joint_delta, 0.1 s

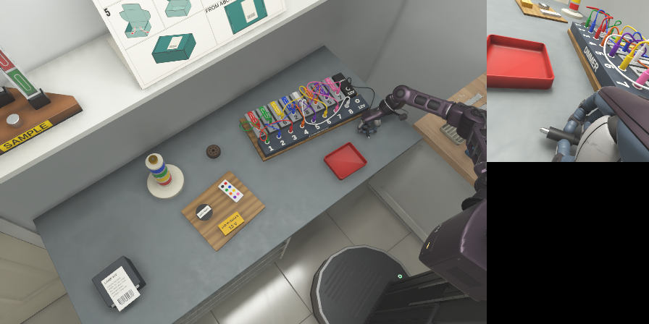R joints 35 62 -51 62 120 -60 -55, 452 -357 9, -22 30 -93, 81 59 0, 2, tips 15 28 90, 16 47 92, 6 37 53, -8 35 48, -18 35 43. Torso joints 794. Base. Camera 368 487 1261, 28 -32 -91, -77 -63 -2

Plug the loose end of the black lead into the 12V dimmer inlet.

R502506499510497501508498t501510495i501491495m500500500r499500499l500500500 B500500500
